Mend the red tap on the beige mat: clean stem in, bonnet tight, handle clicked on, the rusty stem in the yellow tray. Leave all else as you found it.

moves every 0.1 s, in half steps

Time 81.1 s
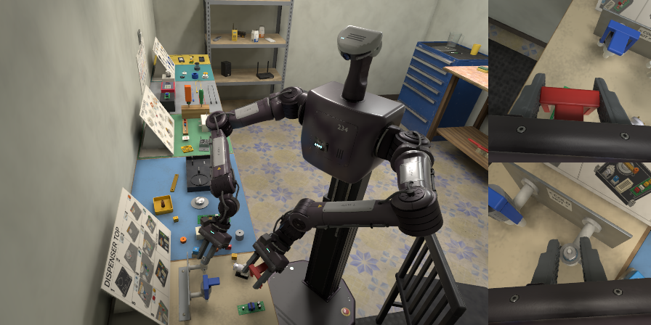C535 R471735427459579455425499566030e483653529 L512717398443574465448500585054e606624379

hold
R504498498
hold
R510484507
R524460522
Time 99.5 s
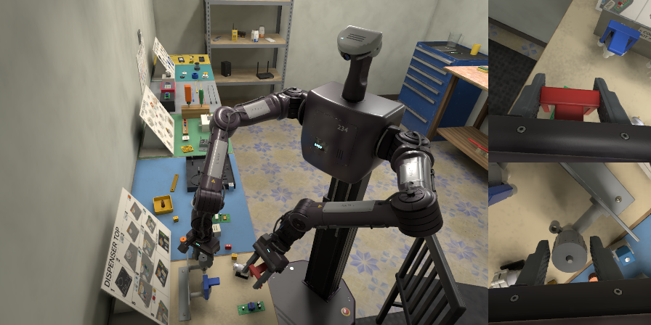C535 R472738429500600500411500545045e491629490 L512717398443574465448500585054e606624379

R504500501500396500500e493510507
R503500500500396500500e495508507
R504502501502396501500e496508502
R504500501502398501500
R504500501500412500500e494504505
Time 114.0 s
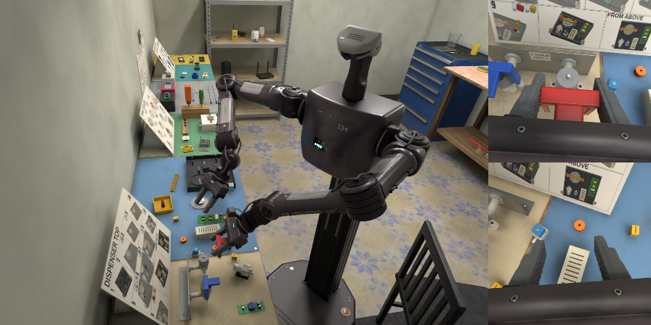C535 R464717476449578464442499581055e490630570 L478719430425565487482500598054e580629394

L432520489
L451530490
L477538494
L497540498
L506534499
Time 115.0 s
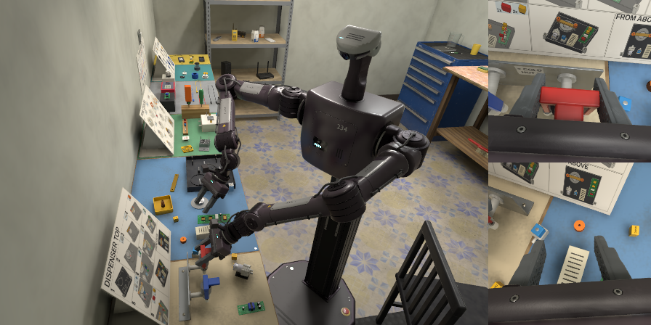C535 R464717476449578464441500581055e490630570 L466730428425565487482500598054e574639403

L507504497
L507508497
L504508498
L503508500
L504508498
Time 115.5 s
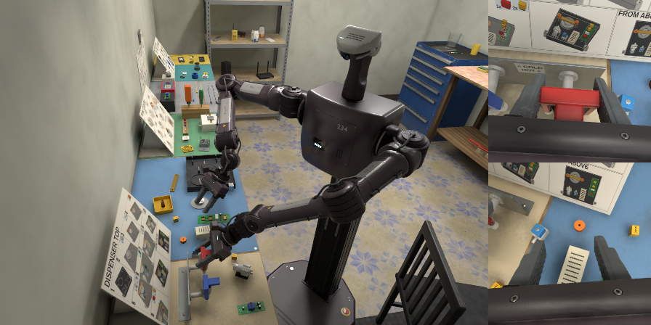C535 R464717476449578464441499581055e490630570 L466732428425565487482500598054e574640403

hold
hold
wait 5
L504508498
L504514498
L506520499
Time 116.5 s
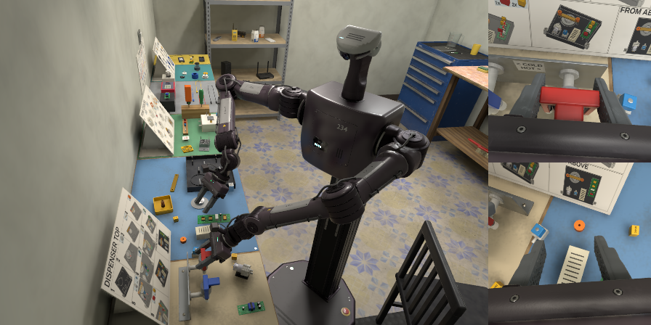C535 R464717476449578464442499581055e490630570 L466734428425565487482500598054e574641403

L506526499
L506534499e490538527
L506542499e493544527
L506546499e492540529
hold
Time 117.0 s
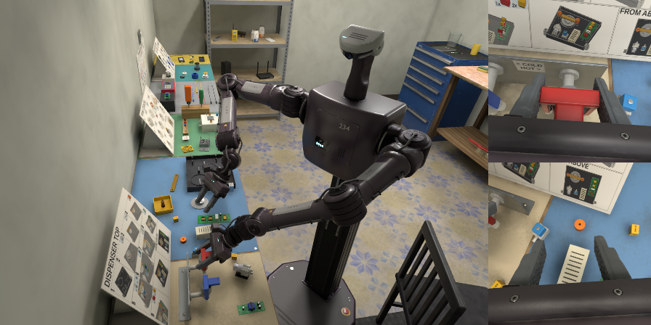C535 R465717477449578464442499581055e490630570 L466734428424563486482500598054e575645404

L506534499
L506522499
L506510499
L506500499
L506496499
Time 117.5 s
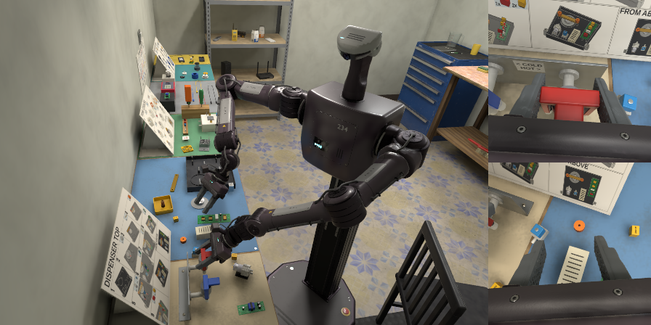C535 R464717476449578464442500581055e490630570 L466734428424564487482500598054e575644402

L506494499
hold
hold
hold
L506494499500500497526
hold
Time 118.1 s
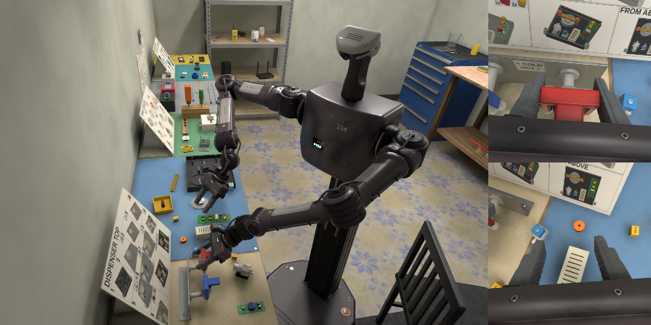C535 R464717476449578464442500581055e490630570 L466734428425564487482500598054e575644402

hold
hold
L509504501500502497500
L504504501
R502502497 L506500499
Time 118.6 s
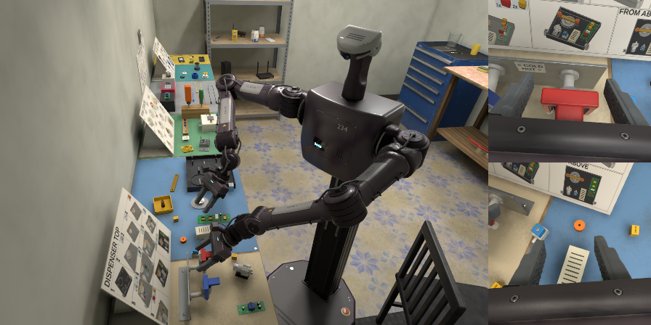C535 R464717476449578464442499581055e490630570 L467733428425565487483500599080e575643402

L522486503
L540470506
L551458507
L559452507
L565446509
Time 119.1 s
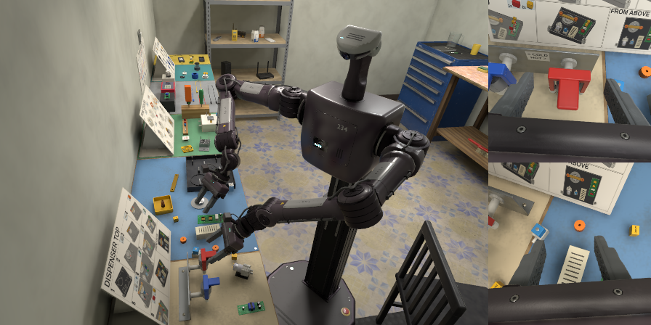C535 R464717476449578464441499581055e490630570 L478722430425565487483500599080e581636394

L566444510501500498500
L553452508
L538466505e500482500
L520484502
hold
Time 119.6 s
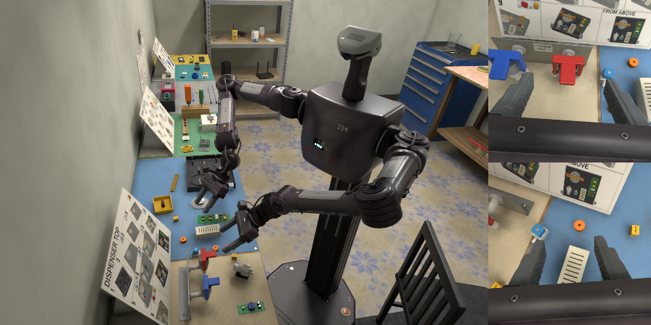C535 R464717476449578464442499581055e490630570 L488713432426565487483500599080e588628388

hold
hold
hold
hold
L506502499
L504504498
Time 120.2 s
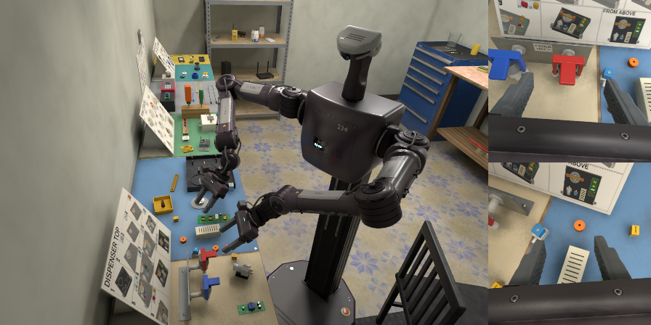C535 R464717476449578464441499581055e490630570 L488713432426566487483500599080e588628388

hold
hold
hold
hold
hold
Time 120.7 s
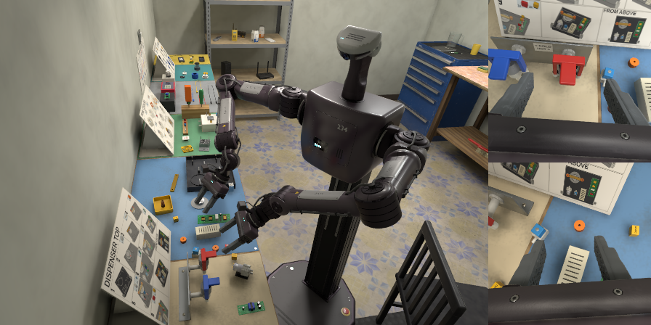C535 R464717476449578464442499581055e490630570 L488713432426566487483500599080e588628388

hold
hold
hold
hold
hold
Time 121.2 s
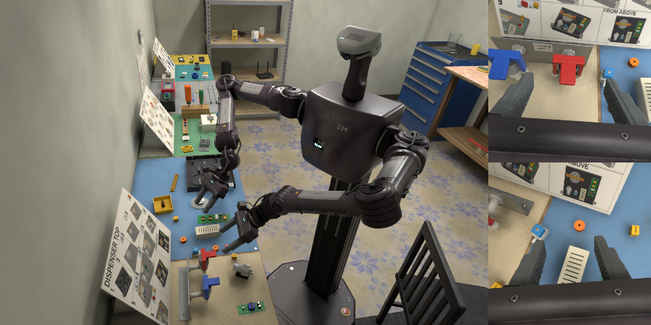C535 R464717476449578464442499581055e490630570 L488713432426566487483500599080e588628388

done
